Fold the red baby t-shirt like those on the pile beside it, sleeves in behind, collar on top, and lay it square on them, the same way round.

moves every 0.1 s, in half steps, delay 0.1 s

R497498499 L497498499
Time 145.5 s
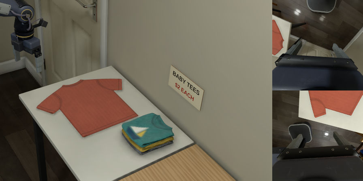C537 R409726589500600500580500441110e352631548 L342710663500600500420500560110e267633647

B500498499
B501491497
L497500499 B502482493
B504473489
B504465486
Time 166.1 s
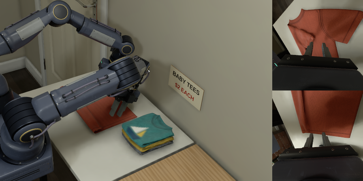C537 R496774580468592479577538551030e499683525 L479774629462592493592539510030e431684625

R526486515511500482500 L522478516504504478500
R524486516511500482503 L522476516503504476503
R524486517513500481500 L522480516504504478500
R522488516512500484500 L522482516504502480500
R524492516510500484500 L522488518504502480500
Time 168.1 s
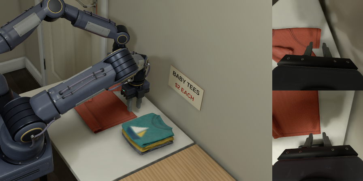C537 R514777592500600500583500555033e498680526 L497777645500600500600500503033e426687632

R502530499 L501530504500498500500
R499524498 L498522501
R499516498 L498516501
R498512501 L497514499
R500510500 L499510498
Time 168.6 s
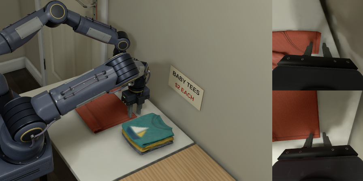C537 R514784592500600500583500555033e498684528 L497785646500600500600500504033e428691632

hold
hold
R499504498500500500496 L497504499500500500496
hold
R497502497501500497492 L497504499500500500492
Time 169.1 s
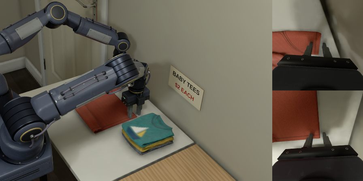C537 R515785592499600500583501555030e498684528 L497785646500600500600500504029e428691631

Re505506494 L496504499
R495504497500500500494 L495504497499500498495
R494504495 L493504498
R494504495500500500497 L495504497499500498496
L493504498
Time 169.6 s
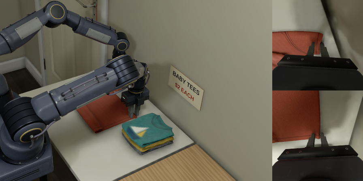C537 R514785592500600500583500555017e499684527 L496785646500600500600500504016e427690632

R494504495502500499495 L493504498500500500495
R492504494 L493504498
R494504495500500500497 L493504498500500500497
R492504496
R494504495500498500497 L493504498500500500497
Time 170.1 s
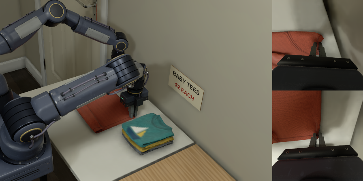C537 R513785591500600500584500555007e499684526 L495785646500600500600500504007e427690632

R492504496 L493504498
R494504495 L493504498
R492504494 L491504497
hold
L495504497500502500490
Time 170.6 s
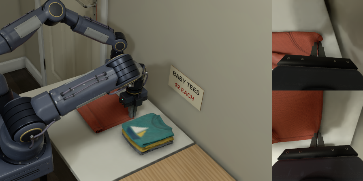C537 R512785590500600501583500556003e499683526 L494785646501600500600499504003e426689633

hold
hold
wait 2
R497494497501500497500 L495486497502492499500
R494486495503500495500 L492470496505486496500
R492480496504500492500 L491460492506484494500
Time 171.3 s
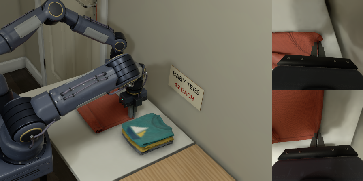C537 R512784590501600501583498556003e498681525 L494783646501600501600499507003e425685633

R492480496506500492500 L489460491505484494500
R494482495506500492500 L486464490505484494500
R492484494506500492500 L484466488504484492500
R489484491504500492500 L479468488504484492500
R489486491504500492500 L477470486505484494500
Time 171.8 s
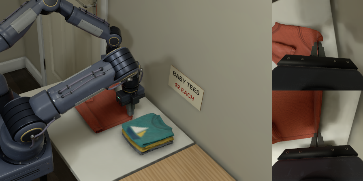C537 R510780589508599506583490555003e496674523 L491774643506600506597492521003e419673631

R487488492506500492500 L474472483505484494500
R486488490506500492500 L473474479504484492500
R486488490504500492500 L469478481504484492500
R486490490504500492500 L469480481505484494500
R482492489506500492500 L468482479505484494500
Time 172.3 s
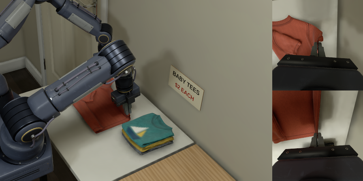C537 R507777587515598510582482555003e493667522 L483768639511599511593485535003e414661628

R483492486506500492500 L466486477504486492500
R481494487504500492500 L463488476504486492500
R481496487504500492500 L463492476504484492500
R481498487506500492500 L463494476504484492500
R483498486506500492500 L463498476501484491500
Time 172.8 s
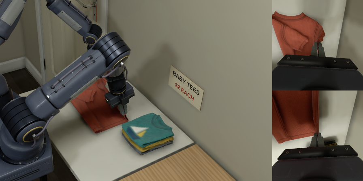C537 R503776584522597514580474554003e488660523 L474765633516597517586478547003e409651621

R484498488504500492500 L465502475501484491500
R482500489504500492500 L466504477503484491500
R484502488506500492500 L466508477504486492500
R484502488506500492500 L468510479502486493500
R484504488504500492500 L469514481501484491500
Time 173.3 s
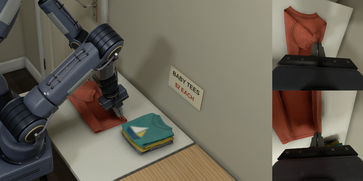C537 R499776581529594519578466552003e483656526 L466766627521595522576470557003e409645613

R486506490504500492500 L471516482503484491500e526488450
R488508489504500492500 L474518483503484491500e539492437
R487508492506500494500 L476520484503484491500e546498427
R489508493506500494500 L477520486501486491500e528506468
R491508492505500494500 L481520487502486493500e506514519
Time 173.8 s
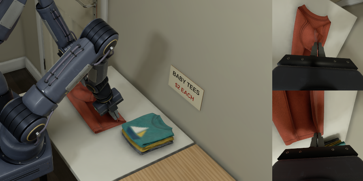C537 R495778579534591523576459551003e481656529 L459771623525593527565463566003e417644599

R492508496504500492500e501508510 L485522492501486491500e499520549
R492510496504500492500 L489526493501486489500
R494510495504500492500 L492526494500486487500
R497510497504500492500 L494526495500486487500
R497508497505500494500 L496520495501488491500
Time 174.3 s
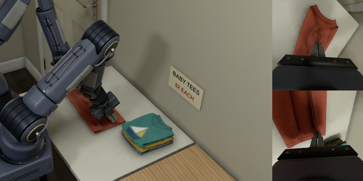C537 R494780578540588526573452549003e482659531 L456778621529590531553457573003e417651613

R497502499503500497500 L499510498501494496500
hold
hold
L497498499
R500498500500500500512 L497498499500500500511
L499496498
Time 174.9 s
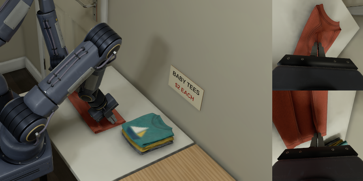C537 R494781578541587528572450548003e483660531 L456780621531589532549456575003e418653615

R497496499500500500519 L499494498500500500519
R497494497 L497494497
R497494497500500500519 L496494495
R494494495 L496496493
R492496494 L494496494500500500503
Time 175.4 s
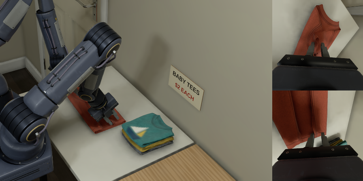C537 R493780578541587528572450548024e482659530 L455779620531589532549456575022e417652614

R489496493 L488496489
R486494490500502500500 L484494484
R481490487501502502500 L481494479501502502500
R476490484499504504503 L475492474500504506500
R476488484500504506500 L475490472498506507500
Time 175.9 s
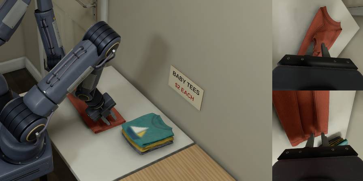C537 R490779575541587527573451547024e482657529 L452778617530590532550456574025e416650612

R474488485498504507504 L476490472498506507503
R476488484498506507500 L481490474498506507500e502484472
R481490485500506506500 L489490478498508507500e502484468
R486492490 L496492487499506504500e500490479
R494498495501502502500 Le500498492
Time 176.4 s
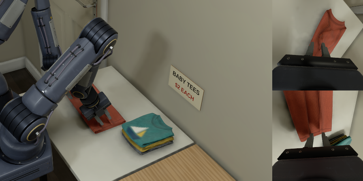C537 R484776571537590525578456544028e480654527 L448775610526592529558461572028e415646607

hold
hold
R499498498
hold
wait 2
R494496495499504503500 L503496495500504506500
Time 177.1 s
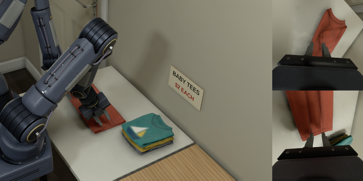C537 R484776571537590525578456544028e480653527 L448775610526592529558461572028e415646606

R489492491500508506503 L508490493499510511503
R486490488501512510500 L516486491499516511500
R485490486504516511500 L518484492497518511500
R486490488504518511500 L525482494498522513500e494490487
R488490487504522511500 L531482492496526514500
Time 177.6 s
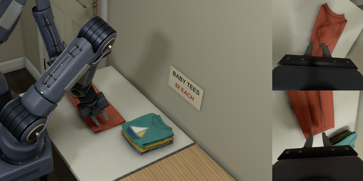C537 R481774569532592522586462533031e479651523 L452772609520595524571469563031e416642598

R488492489502524512500 L532484494495528516500
R490492488502524514500 L532482494495530516500
R492492488504526513500 L533480492495532516503
R491492486504526513503 L535482491495534516500
R489492487504528513500 L539484492492536515500
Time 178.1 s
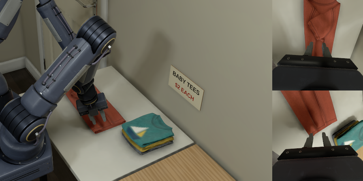C537 R479772566525595518596473511031e479648519 L462767607511598516589483542031e412646611

R492492488504528513504 L539484492492536515504
R493494490504530513500 L537484492493538513500
R495494491504530511500 L537486490493538513500
R495494491504530511500 L536488489493536511500
R496496493502528512500 L536490487493536511500
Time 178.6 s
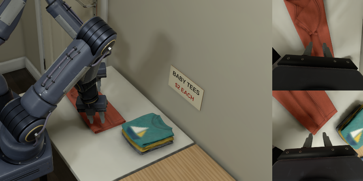C537 R477770563519597516597484484035e479647515 L472764605502600507599497510035e415653619

R496498495503526510500 L531492484494534508500
R497498497502524508500 L528496483496532508500
R497498497502524508500 L526498481495530506500
R497498499502524508500 L525500480495530506500
R497500499502524506500 L524502478495532506500
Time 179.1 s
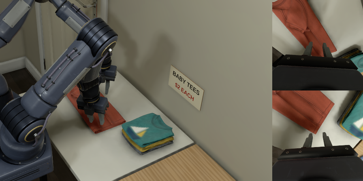C537 R477770563514598514591493460035e480647513 L481763600496600502597505478035e421660620

R498500501502524506500 L524504478495530506500
R498502501502524506500 L526506475495530504500
R498502501502524506500 L526508475495530504500
R498502501502522506500 L526508475495530504500
R498502501502522506500 L525510473495530504500
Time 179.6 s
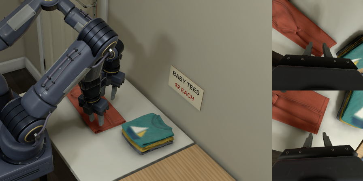C537 R477771563512598513582498442035e480647514 L487765594492600499588507454035e428667618

R500504500502522506500 L525512473495530504500
R498504501502524506500 L526514471495532504500
R498504501502524506500 L525514471494530502500
R498504501501524504500 L524516469494530502500
R499506503501522504500 L524518469494530502500
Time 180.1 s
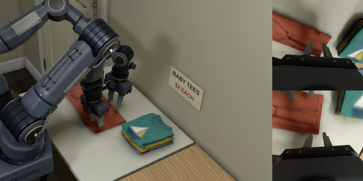C537 R477772563510599512566503425035e480648515 L495769586487599496570506429035e435676614

R499506504503522503500 L525520467496532501500
R499506504503522503500 L523522467496530501500
R499506503501522504500 L521520466496528501500
R499504503501514502500 L512514479498518501500
hold
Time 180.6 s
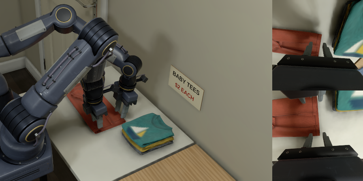C537 R478774564509599512553506415035e480649518 L500774579485599497553505415035e442684608

L497498499
hold
hold
hold
R499518503 L499516503
R500534506500498500500 L498532507500498500500
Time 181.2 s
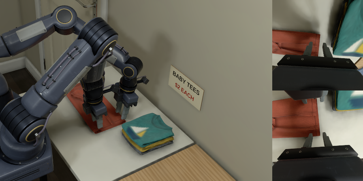C537 R477774564509599512553506415035e480649519 L500774579486599497552505415035e442685608

R500538506 L498538507
R499530504500498500500 L497532505500498500500
R498524501 L498524501
R498520501 L498522501
R498516501 L498516501
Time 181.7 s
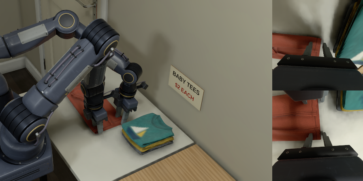C537 R478783566508599512554506416035e481654526 L500783580485599497554505416035e444690608

R498512501 L498510501
L497504499
L497504499
hold
hold
R500504500499500498496 L497502499499500498496
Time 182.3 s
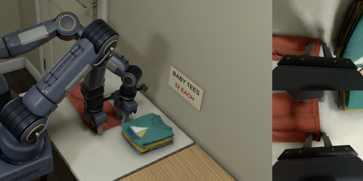C537 R478784566508599512554506416035e481655528 L500784580485599497554505416035e444690608

hold
R498504501499500498492 L496504501500500500492
R498504501e506508500
R497504503500500500488e506508500 L496502501498500501494
R498504501 L496502501
